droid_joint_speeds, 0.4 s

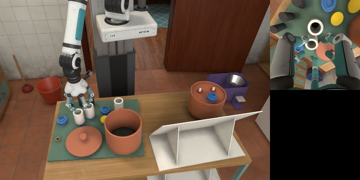R joints 35 38 109 1 33 -21, 470 -284 147, 0 1 -100, 96 -26 0, 60, tips 0 -38 146, 36 -12 146, 23 31 147, -22 31 147, -36 -11 146. Torso joints 855. Base. Camera 1265 -246 922, -71 21 -67, 28 96 1

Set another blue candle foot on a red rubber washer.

[0.36, 0.34, -0.40, -0.01, 0.05, -0.71, 0.62, 0.000, 0.000, 0.000, 0.000, 0.000, 0.000, 0.000, 0.000, 0.000, 0.000, 0.000, 0.000, 0.000, 0.000, 0.000, 0.000, 0.000, 0.000, 0.000]
